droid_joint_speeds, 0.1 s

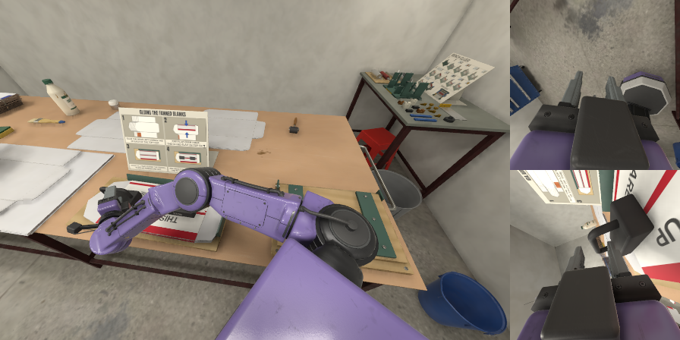R joints 94 -13 41 55 9 82 20, 735 -11 946, 95 -29 -15, -10 18 -98, 45. L joints 126 51 38 103 -61 -92 69, 505 362 925, 2 34 -94, -3 -94 -35, 45. Torso joints 742. Base. Head -50 46. Camera 102 -61 1460, 45 -53 -72, -77 -64 0

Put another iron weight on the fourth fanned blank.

[0.48, 0.03, 0.07, 0.69, 0.08, 0.41, -0.05, 0.52, 0.00, 0.00, 0.00, 0.00, 0.00, 0.00, 0.00, 0.52, 0.000, 0.000, 0.000, 0.00, 0.00, 0.00]
